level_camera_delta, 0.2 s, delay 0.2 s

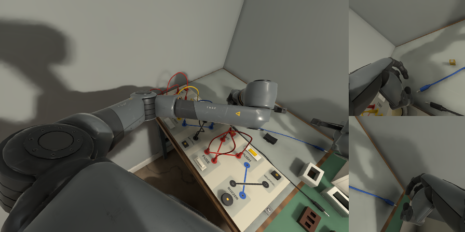R 594 453 214, 26 94 -22, 76 -6 65, 10, tips 17 28 108, 26 65 109, 6 44 75, -13 40 66. L 257 448 374, -9 100 4, -23 1 -97, 10, tips 17 -28 108, 26 -64 109, 6 -44 75, -13 -40 66. Base. Head 28 52. Camera 1331, 0 79 61, 100 1 0

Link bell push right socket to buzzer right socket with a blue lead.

R488526506483499475499t500500500i500500500m500500500r500500500 L500501501500500500501t500500500i500500500m500500500r500499500 B500500500
